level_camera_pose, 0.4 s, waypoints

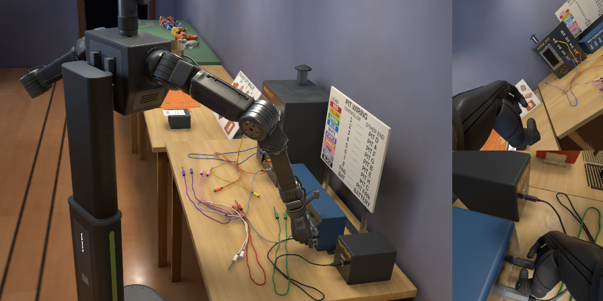R 340 957 1388, 40 79 47, 6 48 -87, 12, tips 14 22 91, 15 56 92, 5 37 58, -8 34 52, -19 33 46. L -392 649 2070, 32 94 11, -89 34 -29, 13, tips 14 -21 90, 14 -57 92, 5 -36 62, -8 -34 55, -18 -33 50. Base. Camera 994, 2 42 91, 100 -5 0
R585739597540579547506548413012t500500500i500500500m500500500r500500500l500500500 L402662768532594511411534471013t500500500i500500500m500500500r500500500l500500500 B500500500

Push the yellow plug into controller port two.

R585738597542578547504550414011t500501500m500500504r500500503l500500502 L403661768531595508411532468013
